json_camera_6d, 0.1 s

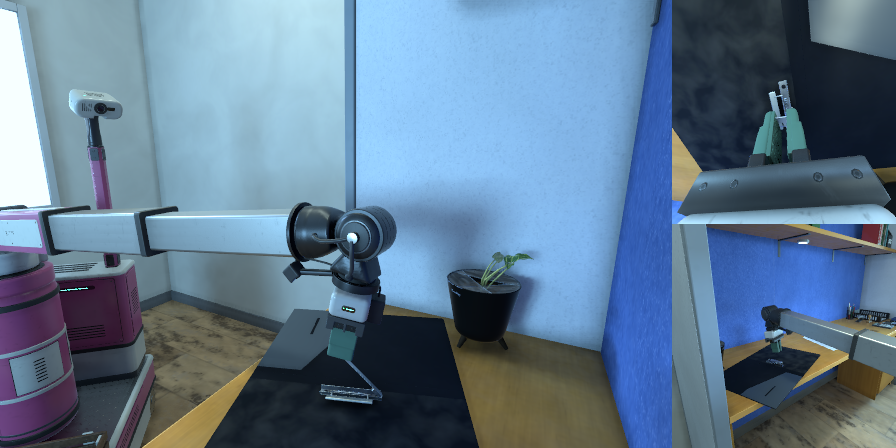R 9 187 530, -18 96 24, 17 -21 96, 10. Camera 1128, -1 -98 -20
{"arm": {"position": [0.009, 0.187, 0.530], "rotation": [-0.969, -0.214, 0.126, 0.170, -0.206, 0.964], "gripper": 0.010}}

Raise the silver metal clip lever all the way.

{"arm": {"position": [0.017, 0.182, 0.528], "rotation": [-0.974, -0.190, 0.125, 0.165, -0.210, 0.964], "gripper": 0.010}}
